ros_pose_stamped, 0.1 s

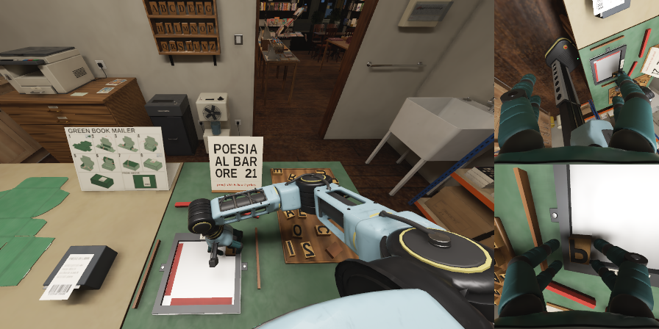R 344 -67 50, -11 -24 -97, 40 88 -26, 47, tips 19 -31 130, 19 32 130, -19 32 131, -19 -31 131. L 245 434 349, 0 -39 -92, 72 -64 27, 112, tips 19 66 131, 19 -66 131, -19 -66 131, -19 66 131. Base. Camera 127 -31 654, 65 -30 -70, -42 -91 0
right_pose: {position: {x: 0.3440, y: -0.0672, z: 0.0498}, orientation: {x: -0.210, y: -0.969, z: 0.129, w: 0.026}}
right_gripper: {position: 0.0470}
right_thumb: {thumb_x: 0.0186, thumb_y: -0.0314, thumb_z: 0.1305}
right_index: {index_x: 0.0186, index_y: 0.0318, index_z: 0.1305}
right_middle: {middle_x: -0.0186, middle_y: 0.0316, middle_z: 0.1310}
right_ring: {ring_x: -0.0186, ring_y: -0.0310, ring_z: 0.1308}
left_pose: {position: {x: 0.2454, y: 0.4342, z: 0.3487}, orientation: {x: 0.902, y: 0.382, z: -0.079, w: 0.184}}
left_gripper: {position: 0.1117}
left_thumb: {thumb_x: 0.0186, thumb_y: 0.0661, thumb_z: 0.1310}
left_index: {index_x: 0.0186, index_y: -0.0661, index_z: 0.1310}
left_middle: {middle_x: -0.0186, middle_y: -0.0661, middle_z: 0.1310}
left_ring: {ring_x: -0.0186, ring_y: 0.0661, ring_z: 0.1310}
base: {forward: 0.0000, left: 0.0000, turn_left: 0.000}

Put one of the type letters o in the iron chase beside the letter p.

right_pose: {position: {x: 0.3402, y: -0.0883, z: 0.0662}, orientation: {x: -0.220, y: -0.972, z: 0.078, w: 0.017}}
right_gripper: {position: 0.0435}
right_thumb: {thumb_x: 0.0186, thumb_y: -0.0314, thumb_z: 0.1315}
right_index: {index_x: 0.0186, index_y: 0.0318, index_z: 0.1315}
right_middle: {middle_x: -0.0186, middle_y: 0.0306, middle_z: 0.1310}
right_ring: {ring_x: -0.0186, ring_y: -0.0300, ring_z: 0.1308}
left_pose: {position: {x: 0.2452, y: 0.4337, z: 0.3490}, orientation: {x: 0.902, y: 0.382, z: -0.078, w: 0.183}}
